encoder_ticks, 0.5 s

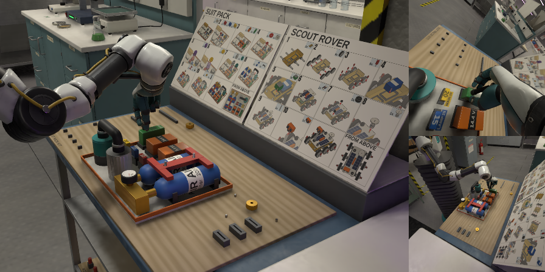R joints 23 30 84 56 -83 -49, 512 -349 70, 1 -1 -100, 67 75 0, 22, tips 15 28 125, 24 65 126, 6 65 126, -10 40 66, -22 39 59. Torso joints 445. Base. Camera -397 -997 535, 81 41 -42, 45 -89 0
2310,2388,3009,2689,1101,1495,22,15,28,125,24,65,126,6,65,126,-10,40,66,-22,39,59,445,0,0,2048

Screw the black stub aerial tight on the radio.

2580,2313,2600,2646,824,894,22,15,28,125,24,65,126,6,65,126,-10,40,66,-21,40,59,445,0,0,2048
